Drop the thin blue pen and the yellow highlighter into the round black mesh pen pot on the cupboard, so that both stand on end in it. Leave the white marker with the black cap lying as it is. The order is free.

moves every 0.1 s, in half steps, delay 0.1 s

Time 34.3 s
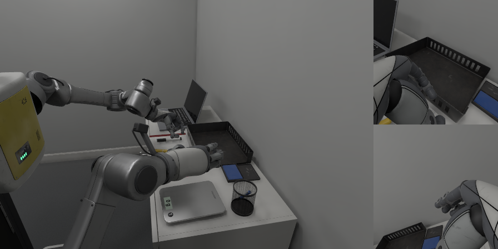C526 R505579381505540592600497496104t509490633i525612635m507613635r489613631e430622289 L494615467554577467457491410016t516472623i518427624m507453580r489456571e411597531

L425528577513482526500e468420546
L430536576511480526500e467442534
L437552566509480525500e473462525
L446564556509482523500
L465570536508486519500
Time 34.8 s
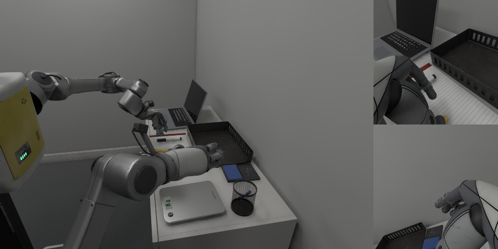C526 R505579381505540592600497496104t509490633i525612635m507613635r489613631e430622289 L475625487542589483475493403016t516472623i518427624m507453580r489456571e402578543

L482564518504490513500e509506493
L493540505503494508500e517496492
hold
hold
L496498499
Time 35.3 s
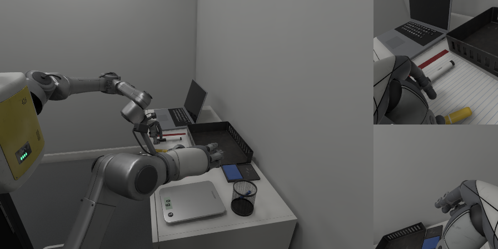C526 R505579381505540592600497496104t509490633i525612635m507613635r489613631e430622289 L470638492534594489483495402016t516472623i518427624m507453580r489456571e402579543

hold
hold
L500500498
hold
hold
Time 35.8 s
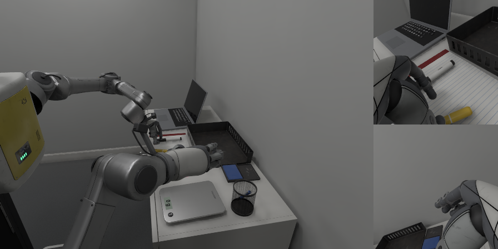C526 R505579381505540592600497496104t509490633i525612635m507613635r489613631e430622289 L470638492534594489483495402016t516472623i518427624m507453580r489456571e402579543

hold
L507526493
L515554490
L513560492
L507550495
L500538498
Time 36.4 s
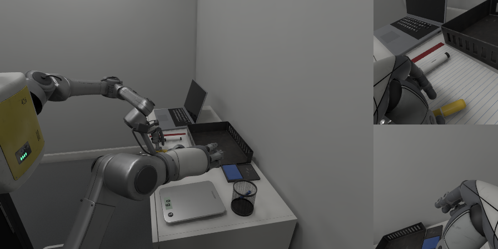C526 R505579381505540592600497496104t509490633i525612635m507613635r489613631e430622289 L472647491533594489483495402016t516472623i518427624m507453580r489456571e404585541

L498526500
L498512500
L498504500
hold
hold
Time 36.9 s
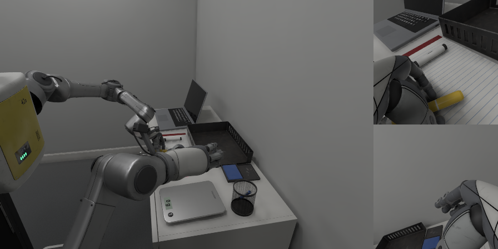C526 R505579381505540592600497496104t509490633i525612635m507613635r489613631e430622289 L473653491534594490483495402016t516472623i518427623m507453580r489456571e404588540

Lt501496499i500503500
Lt501494499i500505500
hold
Lt501496500i501504500
Lt501496501i501504501
Li500504501
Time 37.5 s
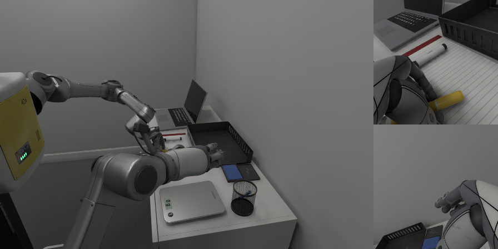C526 R505579381505540592600497496104t509490633i525612635m507613635r489613631e430622289 L473653491534594490483495402007t517466622i518432623m507453580r489456571e404588540

Lt501495500i500504500
L498500500t500499500i499500500
Lt500496498i500503498m500500499r500500499
Lt500494498i501506498m500500496r500500497
L498494500t500495498i501505498
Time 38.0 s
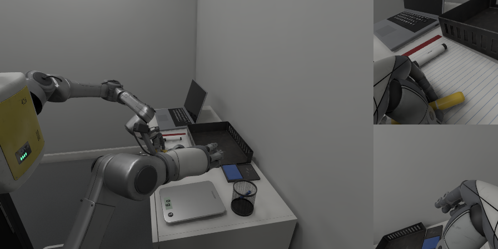C526 R505579381505540592600497496104t509490633i525612635m507613635r489613631e430622289 L473653491534594489483495402004t517463622i518434623m507453579r489456570e404588540

L498484500t500497499i500503499m500500496r500500497
L498472500498500498500t500498499i500502499m500500497r500500497
L498460500t500498499
L501444496499506494500r500499498
L503428492498514486500
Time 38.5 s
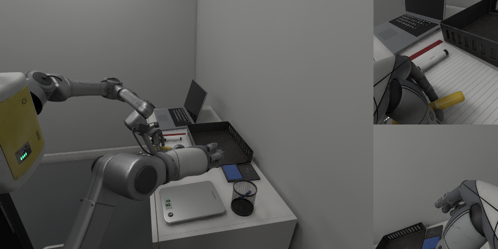C526 R505579381505540592600497496104t509490633i525612635m507613635r489613631e430622289 L473647491535593489482494402004t517463622i518435623m507453574r489456566e403585541

L508412487496522481500
L517402476495526477500
L529404461493526477500
L539414449491526477500
L550428438491526477500t500496499i501504499m500499499
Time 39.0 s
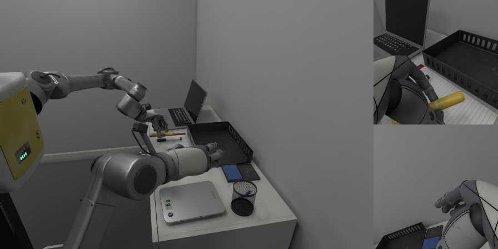C526 R505579381505540592600497496104t509490633i525612635m507613635r489613631e430622289 L480622482549584475460496409004t517463622i518435623m507453574r489455565e401572545

L558442427489528476500t500496499m500499498r500500499
L563458421487528476500t500495499i501505498m500499497r500499498
L565470418485528476500t500495499m500500497r500499497
L567480416485528478500t500495499m500500497
L570486414485528478500t500494499i501506498r500499498
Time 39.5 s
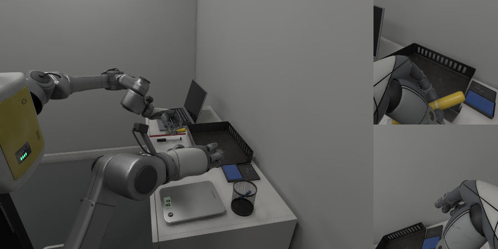C526 R505579381505540592600497496104t509490633i525612635m507613635r489613631e430622289 L495611463555571455440496420003t517463622i519435623m507452570r489454562e408574541

L570488414482526480500t500494498m500499498r500499498
L570488414480526479500t500494498
L569488416480528481500t500495498
L571488416480528481500t500495498
L571488416480528483500t500495498
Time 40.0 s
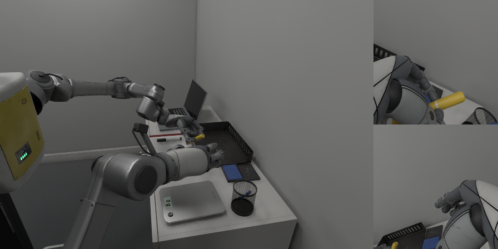C526 R505579381505540592600497496104t509490633i525612635m507613635r489613631e430622289 L516607437550551430420498440004t517463622i519435624m507451568r489453560e421584528

L572488414478528483500t500495498
L572488414478526485500t500495498
L571488416475526487500t500495499
L572490414475528489500t500494499
L574492415475528489500t500494499
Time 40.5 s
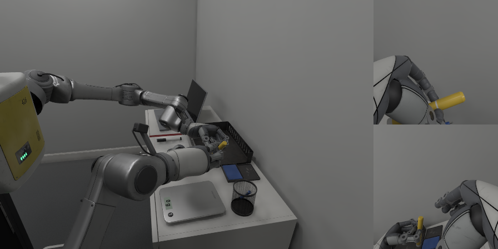C526 R505579380505540592600497496104t509490633i525612635m507613635r489613631e430622289 L533603416537532413408498461004t517463622i519435624m507451568r489453560e432586516

L576494415475526491500t500494498
L577496417475524491500t500494498
L570502430479520493500t500495498e567434359
L555516449485518494500t500495498e543482368
L534520470490510497500t500495498
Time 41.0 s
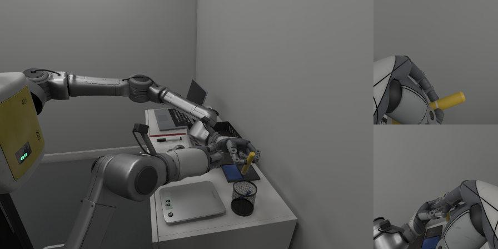C526 R505580380505540592600497496104t509490633i525612635m507613635r489613631e430622289 L553603393514509401401500485004t517463622i519435624m507451568r489453560e453568482

L513512490t500495498
Lt500495498
Lt499495499i500505498
Lt499497500i500503499m500501501r500501501
Lt499498500m500501503r500501503
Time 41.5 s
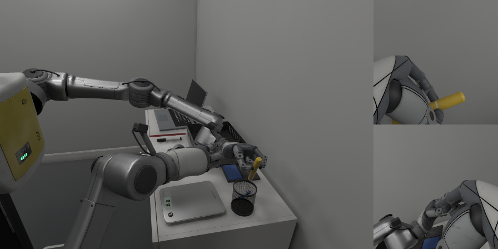C526 R505579380505540592600497496104t509490633i525612635m507613635r489613631e430622289 L555604391513507401401500487004t517463622i519435624m507451568r489453560e454570477

L498502502t499497499m500501504r500501504
L497518510t499497499r500501503
L496538518t499497499m500500502r500501502
L497552524t499497499
L497556526t499497499m500500501
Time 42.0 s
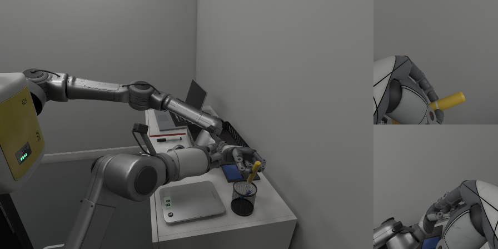C526 R505579380505540592600497496104t509490633i525612635m507613635r489613631e430622289 L555610393514507401401500486004t517464622i518435624m507452572r489455564e454573476

L495548520t499497499m500500501
L494536515t499497499
L497518510500500500500t499497499
Lt499497499
Lt499497499
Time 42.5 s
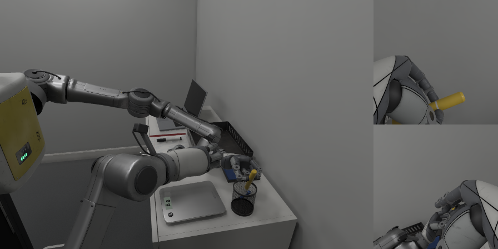C526 R505579380505540592600497496104t509490633i525612635m507613635r489613631e430622289 L555620397513507401401500486004t517464622i518435624m507453573r489455565e453580474

Lt499497499
Lt499497499
Lt499497499
L494496503t499497499
Lt499497499
L494496503t499497499
Lt499497499
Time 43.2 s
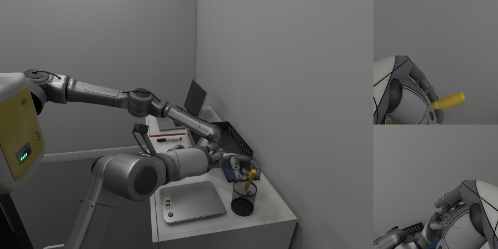C526 R505579380505540592600497496104t509490633i525612635m507613635r489613631e430622289 L554620397514507401401500486004t517464622i518435624m507453573r489455565e452580475

Lt499497499
Lt499497499
Lt499498499i500501499
L498500504t500500501i500501500
L497500506t500501500i500499500
L495498507t500501500
L495492509t500501500i500499500
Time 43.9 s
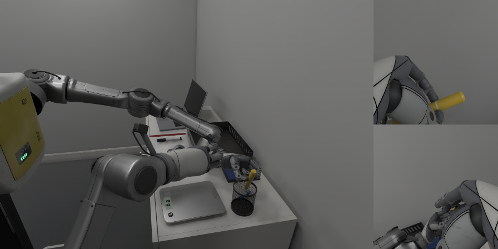C526 R505579380505540592600497496104t509490633i525612635m507613635r489613631e430622289 L555620398514507401401500486005t517465623i518434624m507452573r489455565e452580475

L494488511t500502500i500499500
L494476513t499505500i499495500
L490456515t499508499i499492499m500500503r500501503
L484434502t499510499i499490499m500501505r500501505
L473420476t499511500i499489500m500500505r500501505
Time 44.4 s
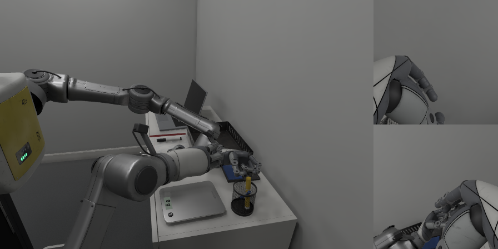C526 R505580380505540592600497496104t509490633i525612635m507613635r489613631e430622289 L554614401514507401401500486015t516471622i518428623m507453575r489456566e452574483

L465420447500502500500t498511502i499489502m500500504
L461430426t498511506i499489506r500500502
L461442414t498508505
L459452408t499506503
L461458410
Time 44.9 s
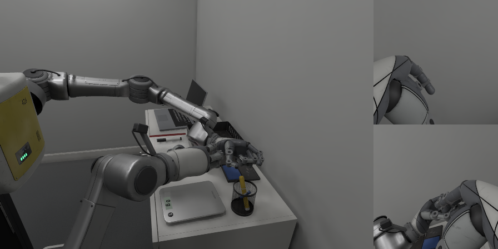C526 R505579380505540592600497496104t509490633i525612635m507613635r489613631e430622289 L545596384513508401401500487038t513486627i516412629m507453580r489457571e452570484

L464462419
L473474442t500499500
L485486474
hold
L496498501
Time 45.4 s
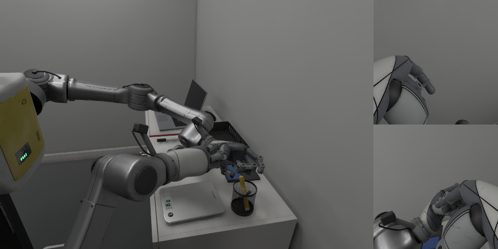C526 R505579380505540592600497496104t509490633i525612635m507613635r489613631e430622289 L539589369513508401401500487039t513487628i516412629m507453580r489457571e452576480

hold
hold
hold
hold
hold
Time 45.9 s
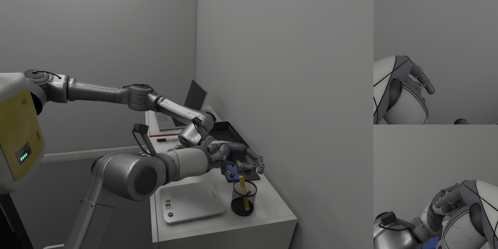C526 R505579380505540592600497496104t509490633i525612635m507613635r489613631e430622289 L539589368513507401401500487039t513487628i516412629m507453580r489457571e452576479

hold
hold
hold
hold
hold
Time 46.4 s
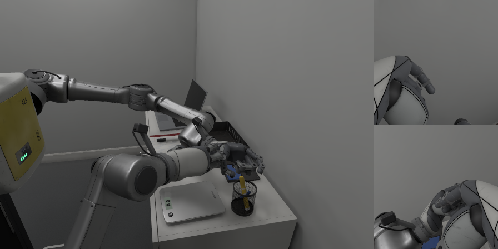C526 R505579380505540592600497496104t509490633i525612635m507613635r489613631e430622289 L539589369513507401401500487039t513487628i516412629m507453580r489457571e452576479

done
